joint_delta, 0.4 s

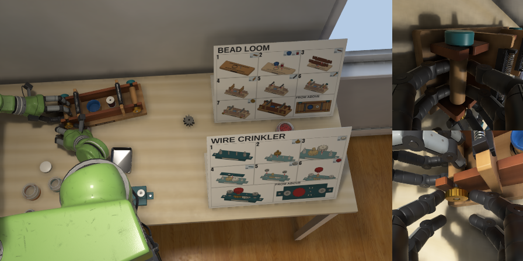R joints -3 -45 52 83 31 -52 120, 503 -125 36, 71 24 -66, -15 -87 -48, 29, tips 19 -23 147, 18 23 147, -18 23 146, -18 -23 146. L joints -16 37 22 17 77 -91 109, 576 -138 46, -13 -74 -66, -12 -65 75, 15, tips 18 16 145, 18 -15 145, -18 -15 145, -18 16 145. Torso joints 732. Base. Camera -194 -292 1469, 34 -15 -93, -40 -91 0

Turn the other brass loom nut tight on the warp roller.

R256580555391071218809497t499503500i500497500m500498500r500502500 L449468583507346490621485t500481491i500527487m500527487r500468483 B500500500
